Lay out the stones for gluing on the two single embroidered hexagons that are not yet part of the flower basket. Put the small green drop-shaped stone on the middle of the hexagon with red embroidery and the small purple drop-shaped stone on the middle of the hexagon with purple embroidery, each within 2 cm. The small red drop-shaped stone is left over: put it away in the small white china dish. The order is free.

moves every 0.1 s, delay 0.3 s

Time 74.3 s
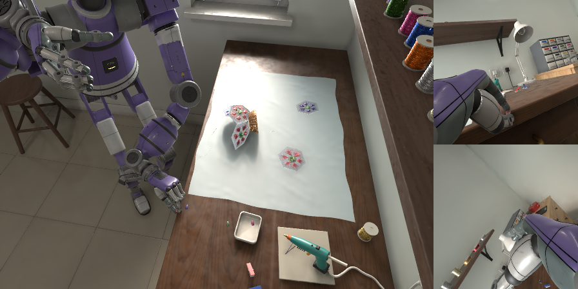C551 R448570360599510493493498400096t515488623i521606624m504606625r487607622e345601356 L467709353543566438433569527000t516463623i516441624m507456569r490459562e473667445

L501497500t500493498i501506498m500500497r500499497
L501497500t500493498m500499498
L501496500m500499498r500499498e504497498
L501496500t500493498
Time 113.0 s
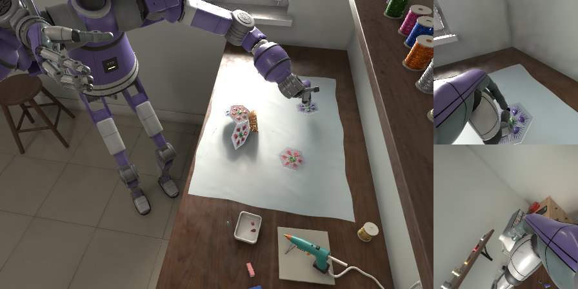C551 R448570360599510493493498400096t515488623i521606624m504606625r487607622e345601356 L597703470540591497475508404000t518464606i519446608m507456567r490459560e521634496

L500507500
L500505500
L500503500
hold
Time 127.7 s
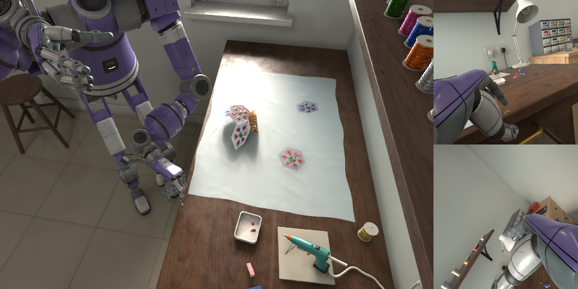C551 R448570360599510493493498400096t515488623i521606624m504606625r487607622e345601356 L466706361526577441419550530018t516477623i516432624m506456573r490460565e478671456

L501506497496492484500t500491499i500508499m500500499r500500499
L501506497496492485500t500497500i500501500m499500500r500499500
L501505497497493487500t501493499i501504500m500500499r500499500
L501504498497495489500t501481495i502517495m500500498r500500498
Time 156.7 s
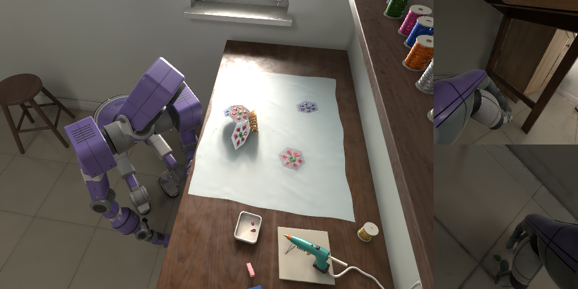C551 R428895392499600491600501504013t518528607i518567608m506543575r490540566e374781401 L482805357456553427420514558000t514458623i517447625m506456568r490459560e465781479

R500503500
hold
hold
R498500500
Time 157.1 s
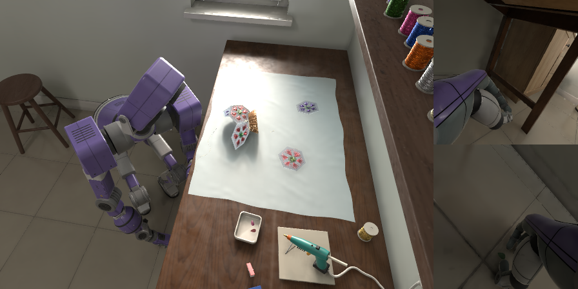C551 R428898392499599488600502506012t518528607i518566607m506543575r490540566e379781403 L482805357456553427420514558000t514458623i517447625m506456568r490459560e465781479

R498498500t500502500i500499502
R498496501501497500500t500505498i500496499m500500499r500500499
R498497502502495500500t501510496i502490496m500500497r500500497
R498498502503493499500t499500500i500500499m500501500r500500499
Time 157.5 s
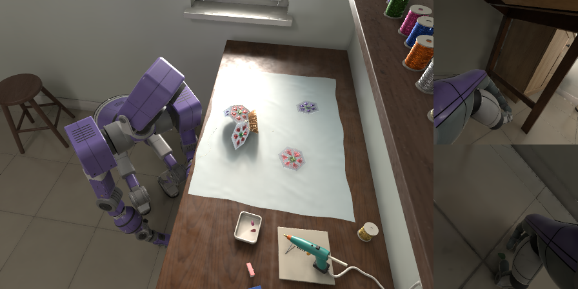C551 R428898392499599488600502506012t518528607i518566607m506543575r490540566e378781403 L482805357456553427420514558000t514458623i517447625m506456568r490459560e465781479

R497500503504494499500t500497501i500503501m500500501r500500501
R497502502503495499500i499505502
R499503501
R500502501501499500500
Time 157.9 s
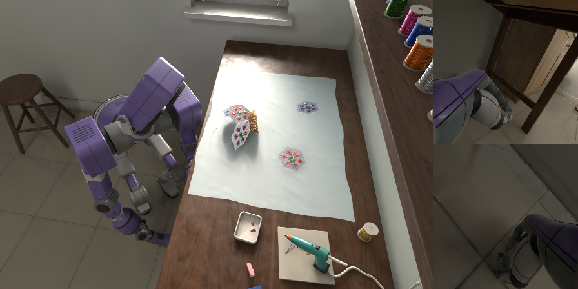C551 R427897393500600491599501514005t518533605i518561606m506544573r490540565e377781399 L482805357456553427420514558000t514458623i517447625m506456568r490459560e465781479

R500501499
Li501502499
hold
hold
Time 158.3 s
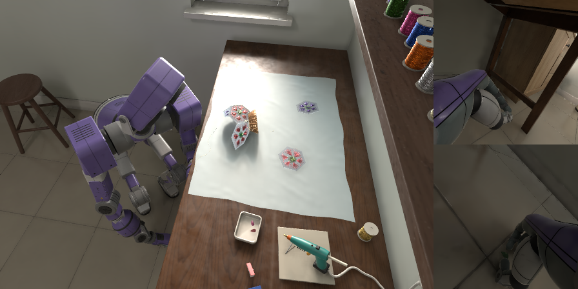C551 R426898393501600493599500517010t518530606i518564607m506543574r490540566e379781398 L482805357456553427420514558000t514458623i517447625m506456568r490459560e465781479

hold
R500501500
R499501501
R499501501
R499501501
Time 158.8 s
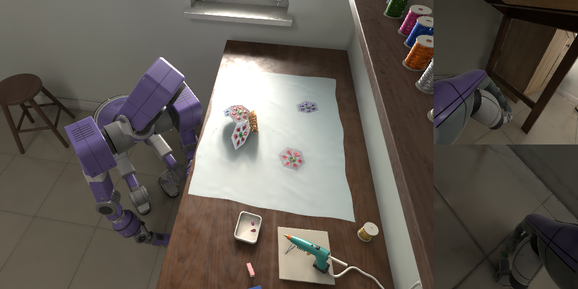C551 R427898393501600493599500517010t518530606i518564607m506543574r490540566e379781398 L482805357456553427420514558000t514458623i518447625m506456568r490459560e465781479

hold
Li500503499
Rt500505500i500496501
hold
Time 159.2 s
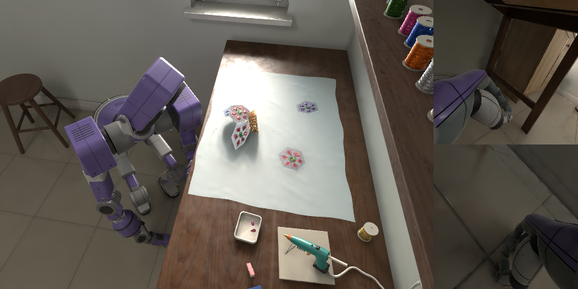C551 R426898393501600493599500517010t518530606i518564607m506543574r490540566e380781398 L482805357456553427420514558000t514458623i518447625m506456568r490459560e465781479

Ri500496501
Ri501495500
Rt500501500
Rt500501500i501495500
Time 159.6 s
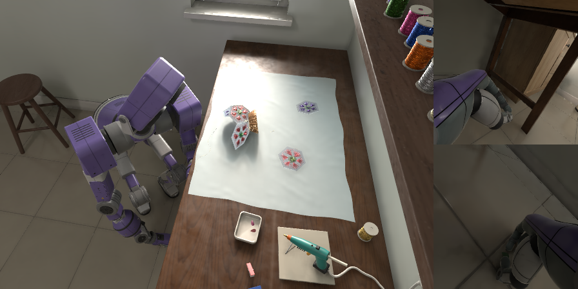C551 R427898393501600494599500517004t518534606i518562608m506543574r490540566e380781398 L482805357456553427420514558000t514458623i518447625m506456568r490459560e465781479

Rt500502500i500495500
Rt500502500
Rt500503500i500495500
Rt500503500i501495500
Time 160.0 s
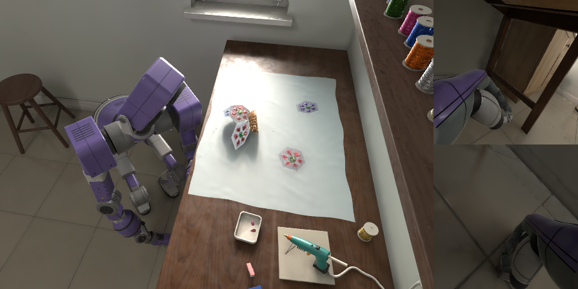C551 R427898393501600494599500517000t518536606i519557608m506543574r490540566e380781398 L482805357456553427420514558000t514458623i518447625m506456568r490459560e465781479

Rt500500499i500499499
Rt500502498i500497498m500500497r500500497
R498501500 Li500504499
R499500500t500504498m500500497r500500497
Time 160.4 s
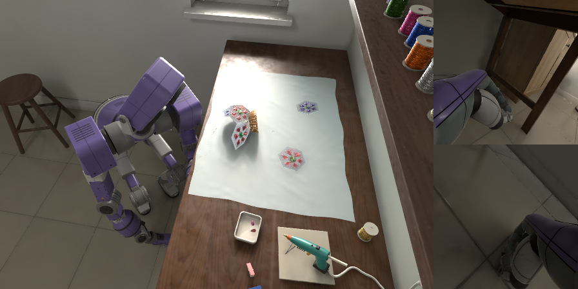C551 R427898393501600494599500517000t518536607i519555608m506543574r490540566e380781398 L482805357456553427420514558000t514458623i518447625m506456568r490459560e465781479

Rm500500497r500500497
Rm500500497r500500497
Ri501497499m500500497r500500497
hold
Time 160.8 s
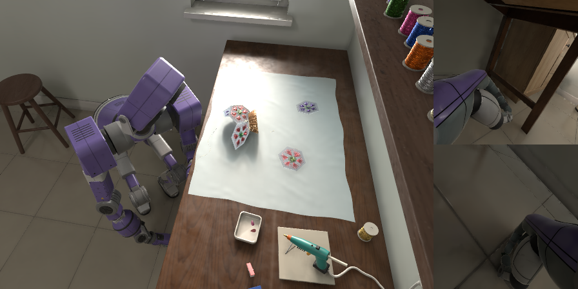C551 R426898393501600493599500517000t517536606i519555607m506543570r490540562e380781398 L482805357456553427420514558000t514458623i517447625m506456568r490459560e465781479

Rm500500497r500501498
hold
hold
R500499500t501504498i500497499m500501498r500501499
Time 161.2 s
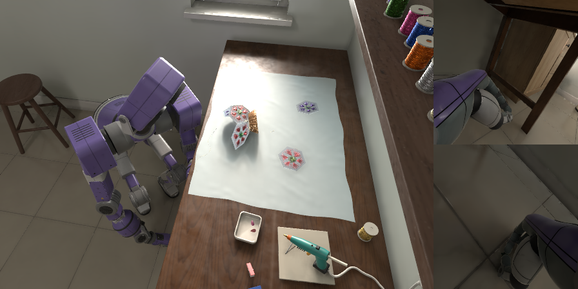C551 R426898393501600493599500517000t517536606i519555607m507543567r490541559e380781398 L482805357456553427420514558000t514458623i517447625m506456568r490459560e465781479

Li501503499
R500497500
R500495499
R499494498
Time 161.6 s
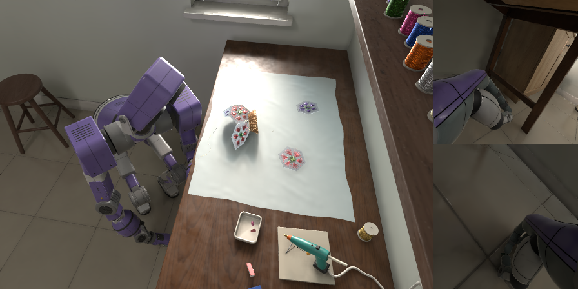C551 R426898393501600493599500517000t518536606i519555608m507544564r490542558e379781398 L482805357456553427420514558000t514458623i517447625m506456568r490459560e465781479

R499493497
R498490495
R498488494
R497488493
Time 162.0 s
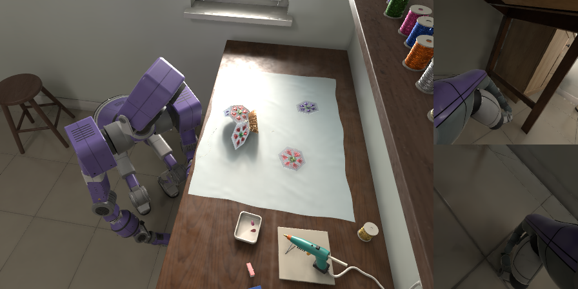C551 R426896393501600493599500517000t518536606i519555608m507544564r490542558e374780396 L482805357456553427420514558000t514458623i518447625m506456568r490459560e465781479

R497489494
R498492495
R499494497
R499497499
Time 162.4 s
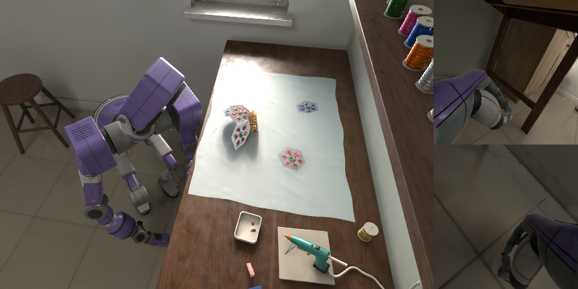C551 R425891390501600493599500517000t518536606i519555608m507544564r490542558e367777391 L482805357456553427420514558000t514458623i518447625m506456568r490459560e465781479

hold
hold
R500499500 L500499501
R500493500e498494497 L499494501e496496500
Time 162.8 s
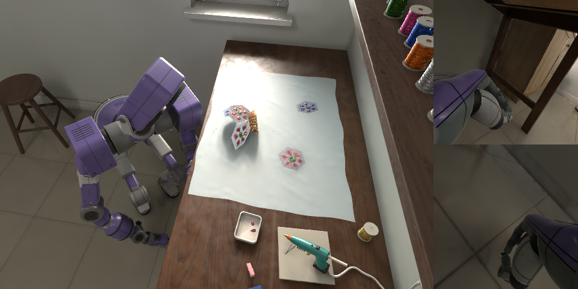C551 R424889390501600493599500517000t518536606i519555608m507544564r490542558e365776389 L482805357456553427420514558000t514458623i518447625m506456568r490459560e465781479

R500485500e496487494 L499485501e493490499
R500477499e493480492 L499476500e492486498
R501471499e490477490 L501470500e492485498
R500471499e492476492 L501471499e494483498
R501475500e497478496 L500475500e496482498
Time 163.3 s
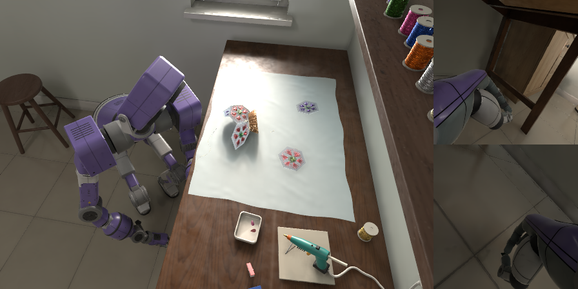C551 R424885390501600493599500517000t518536606i519555608m507544564r490542558e363772387 L482801358456553427420514559000t514458623i518447625m506456568r490459560e463778479

R501477499e499478499 L500477499e496481499
R500480500e501480502 L500480500e497480499
R500486500e506483508 L500486500e499480499
Re506491505 Le500488500
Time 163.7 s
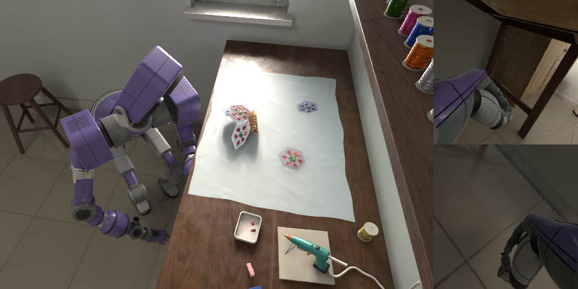C551 R425874389501600493599500517000t518536606i519555608m507544564r490542558e361762384 L482790357456553427420514558000t514458623i518447625m506456568r490459560e461770478

R499500501
hold
hold
hold
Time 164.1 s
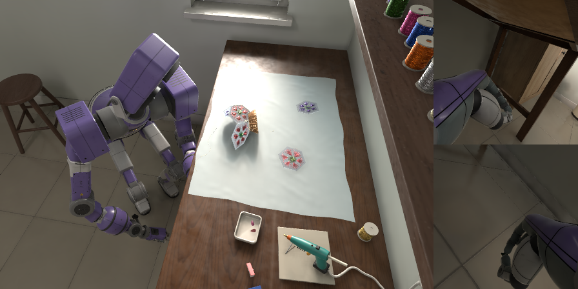C551 R425869389501600493599500517000t518536606i519555608m507544564r490542558e363758386 L482785357456553427420514558000t514458623i518447625m506456568r490459560e460765478

R504497493498502500500 L491500503500500501500
R508494485496504499500 L480500507500501503500
R511490477494506499500 L469500512501502505500
R512487471493507500500 L462499516501503507500e486496520
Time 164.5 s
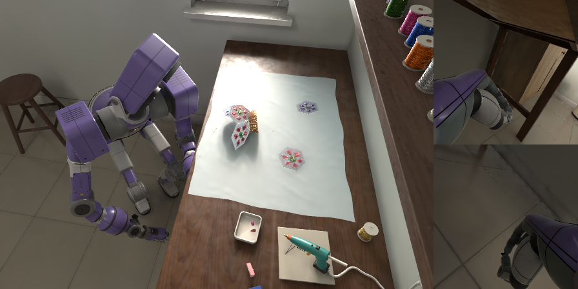C551 R424869389501600493599500517000t518536606i519555608m507544564r490542558e362758386 L482785357456553427420514558000t514458623i518447625m506456568r490459560e459765478

R513483465492509500500 L455496522501504509500e486494526
R512481461492510500500 L453494527502505510500e486491530
R509480461492510500500 L454491530502505511500e491489533
R507479460492510500500 L457489532502506511500
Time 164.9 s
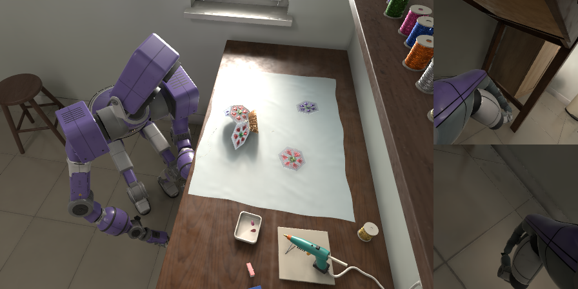C551 R429865379500599485600501508000t518536606i519555608m507544564r490542558e361757384 L468785363450550429421507561000t514458623i518447625m506456568r490459560e453763486

R505477460492510501500 L461487533501506511500
R503476461493510501500 L466486532501505510500
R500475461493509502500 L473487528501503508500
R499474462493508502500 L479488524501503505500
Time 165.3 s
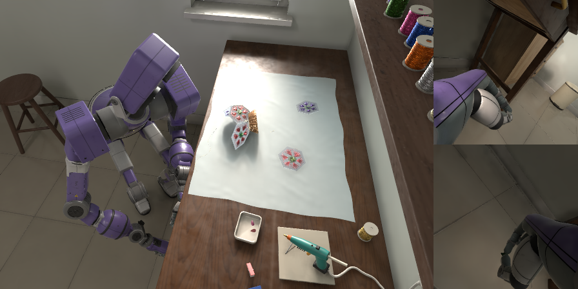C551 R432856362497596474600501493000t518536606i519555608m507544564r490542558e359754381 L449781376438544435426493567000t514458623i518447625m506456568r490459560e448758500

R497473463494508503500 L486491517501502503500
R495472464495509503500 L491493512500501502500
R493473467495508503500 L496496506
R492473469495507503500e493486484 L498499503500501501500
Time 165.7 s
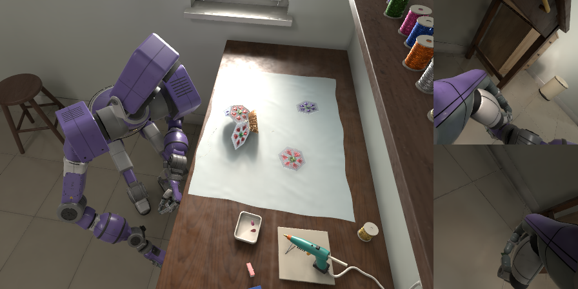C551 R432846345491593465598503480000t518536606i519555608m507544564r490542558e357750375 L438775387431538438430485569000t514458623i518447625m506456568r490459560e445752509

R493478476497505502500 L500500500
R493481481498504502500
R494486486498503502500
R496490491499502501500
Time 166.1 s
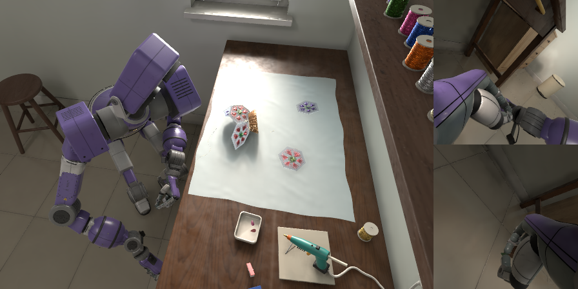C551 R429834332483590461595505470000t518536606i519555608m507544564r490542558e354745369 L437774390430537439430484570000t514458623i518447625m506456568r490459560e445751511

R499495495
R500498498500501500500
hold
hold
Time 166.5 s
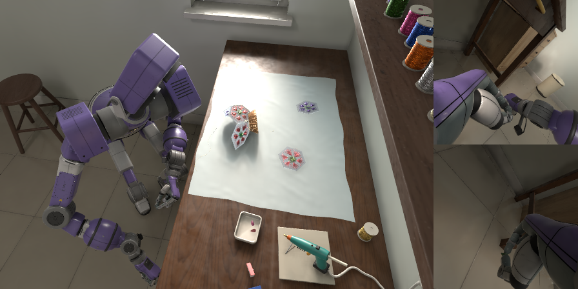C551 R427829327480589460594506466000t518536606i519555608m507544564r490542558e352743367 L437774390430537439431484570000t514458623i518447625m506456568r490459560e445751511

hold
R500498500 L500498500
R500494500e499497505 L500494500e498495500
R500489499e499494509 L500490500e498490500
R500485500499500500500e500490511 L500486500e498486500
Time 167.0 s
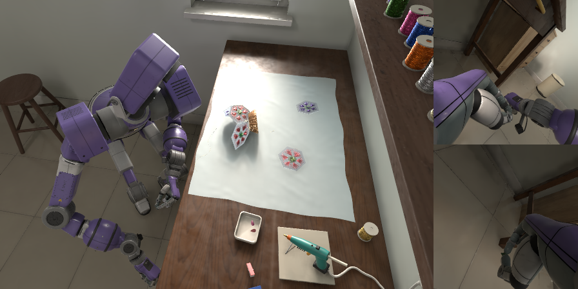C551 R427829327479589460594506465000t518536606i519555608m507544564r490542558e352743367 L437774390430537439431484570000t514458623i518447625m506456568r490459560e445751511

R500482500e500486510 L500482500e498483500
R500478500e500482509 L500478500e498481500
R501474499e500479508 L500474500e497479500
R500472500e499478507 L500472500499500499500e495479500
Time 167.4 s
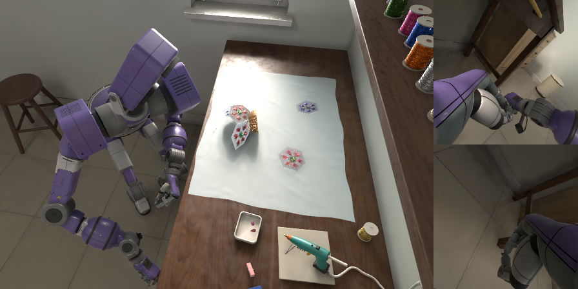C551 R427825327479589460594506465000t518536606i519555608m507544564r490542558e352740370 L437770390430537439431484570000t514458623i518447625m506456568r490459560e444748511

R500474500e500479507 L500475500e497479500
R500476500e501479507 L500477500e498480500
R501478500e502479506 L501478500e499480500
R500480500e503479506 L500479500e499480500
